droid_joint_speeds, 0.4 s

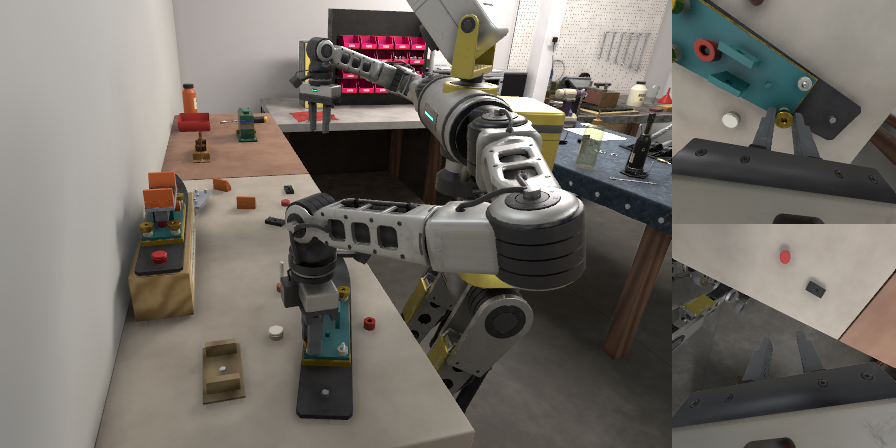R joints 69 85 -50 116 97 -108 -22, 337 -389 212, 0 0 -100, 81 -59 0, 34. L joints 82 82 -97 123 81 -78 -121, 332 339 48, 0 0 -100, -29 96 0, 24. Torso joints 430. Base. Camera 319 908 514, -3 -91 -42, -100 1 3

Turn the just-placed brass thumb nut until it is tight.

[-0.13, -0.01, 0.14, 0.00, -0.01, -0.01, 0.00, 0.69, 0.14, -0.01, -0.16, -0.01, 0.01, 0.02, -1.61, 1.00, 0.002, 0.000, 0.000, 0.000]
